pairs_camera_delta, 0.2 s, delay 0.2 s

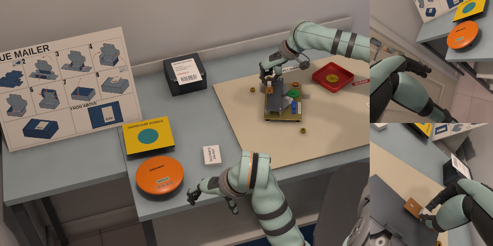R 263 -126 1696, 8 70 71, -99 -4 16, 1, tips 13 31 104, 14 51 105, 5 38 53. L 67 187 1251, 8 70 71, 91 23 -33, 81, tips 13 10 103, 18 -89 104, 3 -89 105. Base. Camera 1222, -8 -70 -71

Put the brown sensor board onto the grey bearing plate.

R: position x=+2 y=+1 z=+2 rotation rx=+0.7 ry=+0.8 rz=+1.2 grip=-1 thumb thumb_x=+1 thumb_y=+9 thumb_z=-3 index index_x=+1 index_y=-9 index_z=-3 middle middle_x=+0 middle_y=+0 middle_z=+0 | L: position x=+0 y=+0 z=+0 rotation rx=+0.1 ry=+0.0 rz=+0.0 | base forward=+0 left=+0 turn_left=+0.0
